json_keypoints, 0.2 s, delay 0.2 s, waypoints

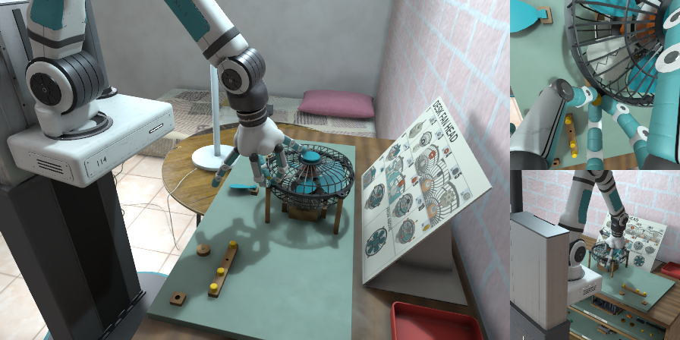R 482 110 143, 16 17 -97, 70 -72 -1, 7, tips 0 -9 143, 106 -38 134, 7 11 145, -7 10 145, -111 -36 130. Base. Camera 731 -505 567, -35 78 -52, 91 41 0
{"arm": {"points": [463.6, 90.1, 260.3, 472.6, 119.9, 143.6, 491.7, 100.2, 143.3], "thumb": [0.0, -9.3, 143.3], "index": [106.3, -37.7, 134.3], "middle": [7.5, 11.3, 145.0], "ring": [-7.3, 10.0, 144.8], "little": [-111.4, -36.3, 129.9]}, "base": [0.0, 0.0, 0.000]}

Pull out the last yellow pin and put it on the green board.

{"arm": {"points": [458.6, 96.0, 261.9, 471.1, 131.3, 145.4, 493.3, 88.0, 144.8], "thumb": [0.0, 23.1, 111.8], "index": [112.8, -35.7, 129.3], "middle": [-11.9, -17.6, 115.0], "ring": [13.2, -17.3, 115.8], "little": [-111.7, -36.4, 129.6]}, "base": [-0.1, 0.0, 0.000]}
